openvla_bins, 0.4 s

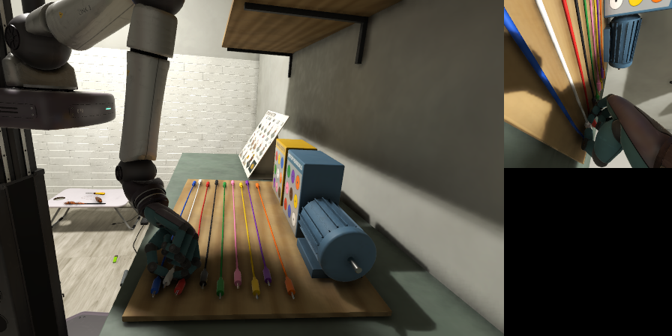R -146 196 462, -6 84 -54, 100 6 -2, 0, tips 15 37 106, 19 58 108, 6 44 67, -10 40 60, -21 40 54. Base. Camera 1154, 6 -96 -26

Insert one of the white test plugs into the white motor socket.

140 97 138 129 114 122 0 128 126 131 128 129 130 128 128 126 128 129 126 127 128 126 128 128 128
